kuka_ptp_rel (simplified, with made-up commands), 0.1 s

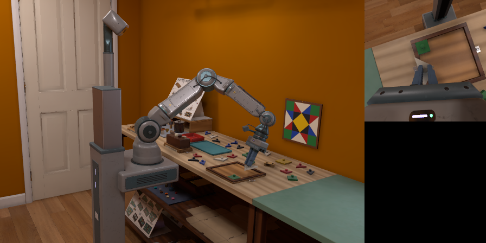R joints 15 46 -38 88 14 73 -42, 414 -349 77, -38 9 -92, 22 97 0, 12. Torso joints 472. Base. Camera -696 -1499 604, 53 82 -21, 85 -53 2

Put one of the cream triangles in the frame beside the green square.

PTP_REL {A1 -0.12, A2 0.25, A3 0.30, A4 1.04, A5 0.23, A6 -1.29, A7 0.06}
GRIP(0.0)
